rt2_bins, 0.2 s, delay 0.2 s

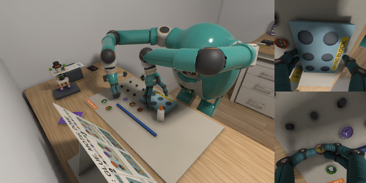R 519 -208 12, -1 1 -100, 33 94 0, 17, tips 0 -18 130, 12 16 131, -12 16 131. L 398 9 31, -1 31 -95, -100 -1 0, 116, tips 0 69 146, 12 -65 147, -12 -65 147. Base. Camera 880 442 557, -51 -63 -59, -75 66 -5

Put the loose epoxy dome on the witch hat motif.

0 128 128 128 128 128 128 228 128 128 128 128 128 128 128 128 128 128 124 141 128 128 128 0 128 128 128 128 128 128 128 128 128 128 128 128
